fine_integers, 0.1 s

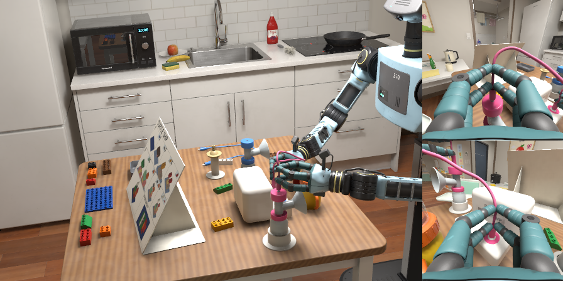R 566 91 99, 78 63 -5, 63 -77 10, 0, tips 18 -2 131, 19 13 131, -19 10 132, -19 -7 131. L 624 333 228, 86 -51 5, -51 -86 -2, 0, tips 19 4 130, 19 -7 132, -19 -8 131, -19 9 131. Base. Camera 1009 1531 880, -15 -91 -40, -98 19 -6
56577,9109,9945,-18805,-7754,-18499,0,1818,-244,13053,1857,1327,13077,-1857,975,13176,-1857,-744,13100,62378,33347,22769,18661,-5300,19718,0,1872,447,13017,1857,-672,13169,-1857,-803,13080,-1857,861,13079,0,0,0

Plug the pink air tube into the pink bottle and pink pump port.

56811,9028,8097,-18940,-7769,-18382,6,1813,220,12841,1857,643,12849,-1857,-68,12752,-1857,157,12711,62740,33428,22362,18710,-5284,19654,0,1864,-1681,11694,1857,2684,10733,-1857,2363,10938,-1857,-2302,10942,-9,-20,0
